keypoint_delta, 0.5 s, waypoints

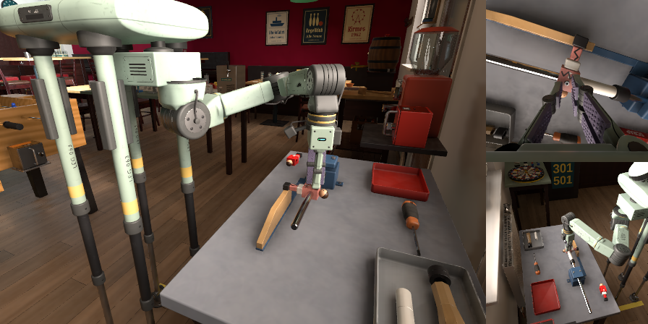R 184 299 635, 0 100 0, 16 0 99, 16. Base. Camera 1177, 0 36 93, 100 1 0

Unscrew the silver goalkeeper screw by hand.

R496500496476500518526499483 B500500500
